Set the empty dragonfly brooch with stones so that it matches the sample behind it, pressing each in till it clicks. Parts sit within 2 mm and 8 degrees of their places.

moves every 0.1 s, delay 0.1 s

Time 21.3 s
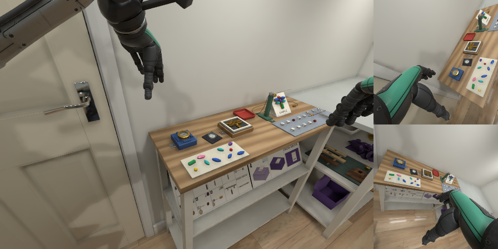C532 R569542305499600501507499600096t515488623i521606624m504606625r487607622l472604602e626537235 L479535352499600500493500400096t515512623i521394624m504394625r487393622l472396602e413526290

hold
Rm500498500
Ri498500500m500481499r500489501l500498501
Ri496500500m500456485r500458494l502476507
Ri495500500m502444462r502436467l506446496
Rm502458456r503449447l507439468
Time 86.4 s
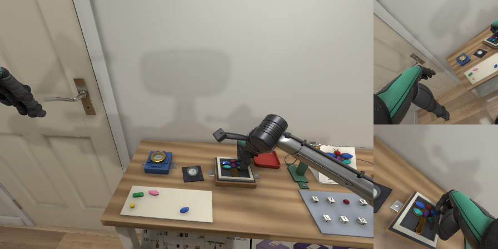C531 R544601352500600500512500599004t517533606i518558609m507544567r490541560l478540555e600569268 L431535304499600500493500400096t515512623i521394624m504394625r487393622l472396602e373534237

R501498499t500497501
R502496499t500501501i500496499m500499508r500499506l501499505
Rt500504500i500494499
Ri500494499
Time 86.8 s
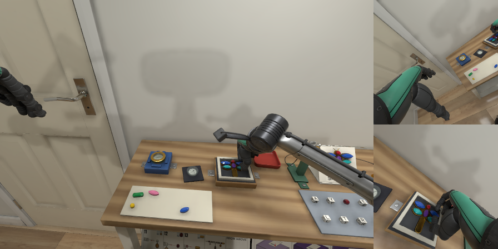C531 R544600352500600500512500599005t517531607i518558608m507543571r490540563l479539557e600568267 L431535304499600500493500400096t515512623i521394624m504394625r487393622l472396602e373534237

Rt501505500i501495500
Ri501496500
hold
R500500500t500503500
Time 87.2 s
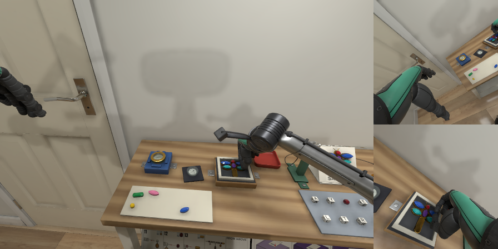C531 R544600352500600500512500599000t518537607i519552608m507543574r490540566l479539560e600568267 L431535304499600500493500400096t515512623i521394624m504394625r487393622l472396602e373534237

R500504500t500504500
R500509500t500504500
R500512499t500502500
R500516498t500501499i500497499m500500499r500500499l500500499
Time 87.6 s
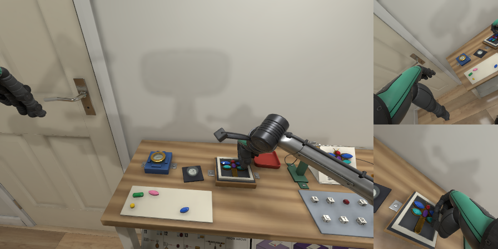C531 R544601353500600501512499599000t518540606i520551607m507543575r490540566l479539560e600569267 L431535304499600500493500400096t515512623i521394624m504394625r487393622l472396602e373534238

R500516499t500502498i500496498m500500497r500500497l500500497
Ri500496499l501500497
Rt501503500m500500497r500500497
Rm500500497r500500497l501501497
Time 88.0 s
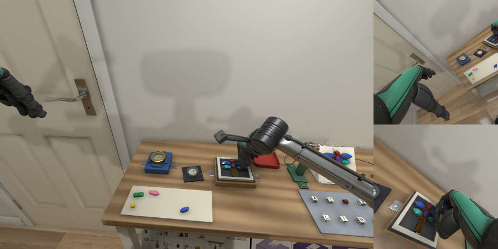C531 R544602353500600502512498599000t517539604i520551605m507543572r490540563l479539557e600569267 L431535304499600500493500400096t515512623i521394624m504394625r487393622l472396602e373534238

R500511498t501503501i500497501l500500498
R500503499t501500502i500501502m500500499r500500499l500500499
R498494499t501495503i499507503m499500502r500500502l500500502
R488491496499499500500t500492502i498512502m499501503r500500504l500500502
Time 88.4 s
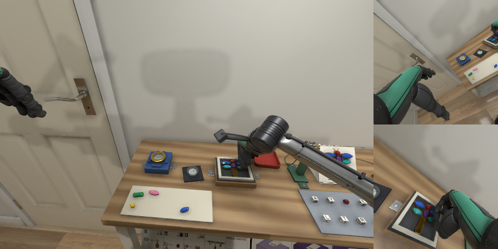C532 R544601352500600500512500599000t518539606i519553607m507543570r490540561l479539555e600569267 L431535304499600500493500400096t515512623i521394624m504394625r487393622l472396602e373534237

R476491492500498500500t500492501m500500502r500500504
R463495487500497500500m500500502r500500502l500500502e486500511
R454498484500496500500m500500502r500500502e481501514
R449500483500496500500l500500502
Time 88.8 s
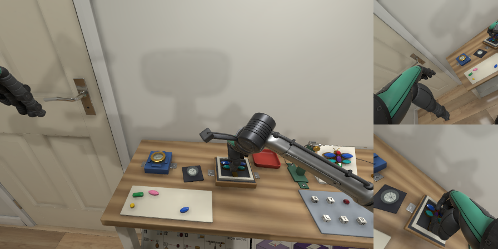C531 R532598348500600500509500600007t518531607i518563608m506544573r490540565l479539558e596569270 L431535304499600500493500400096t515512623i521394624m504394625r487393622l472396602e373534237

R449502483500496500500
R449501482500496500500
R450502482500496500500
R450502483500496500500e468502512
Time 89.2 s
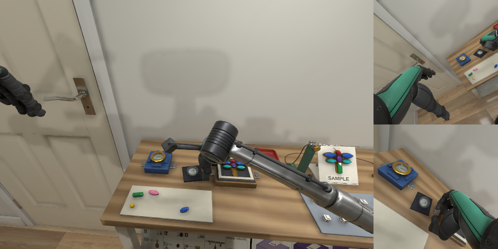C532 R508599340500600500503500600008t518531607i518563608m506544574r490540566l478539559e582572277 L431535304499600500493500400096t515512623i521394624m504394625r487393622l472396602e373534237

R450503483500496500500e466500511
R450503483500496500500e464501510
R450503482500496500500e463502508
R450503483500496500500e461501506
